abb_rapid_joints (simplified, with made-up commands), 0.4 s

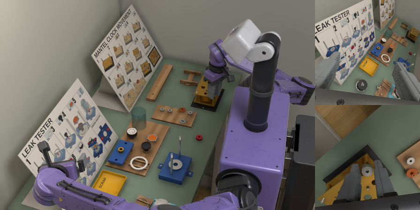R joints 126 141 63 127 23 129 158, 234 -525 82, 3 4 -100, 55 83 5, 26. L joints 145 50 29 92 22 -66 124, 562 193 344, 19 -85 -50, -94 -31 16, 94. Torso joints 787. Base. Camera 51 1129 1461, 19 -73 -66, -97 -24 0
T_ROB_R: MoveAbsJ [125.9,140.6,62.9,127.3,22.9,128.8,158.2], v10, fine, tool0;
T_ROB_R: g_MoveTo 26.1;
T_ROB_L: MoveAbsJ [145.4,49.8,28.9,91.6,22.4,-65.6,124.2], v10, fine, tool0;
T_ROB_L: g_MoveTo 94.0;
Set_torso [787.0];
Set_base [0.0,0.0,0.0];

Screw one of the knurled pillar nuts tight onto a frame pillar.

T_ROB_R: MoveAbsJ [126.1,140.9,63.1,127.2,24.0,128.3,156.4], v10, fine, tool0;
T_ROB_R: g_MoveTo 33.0;
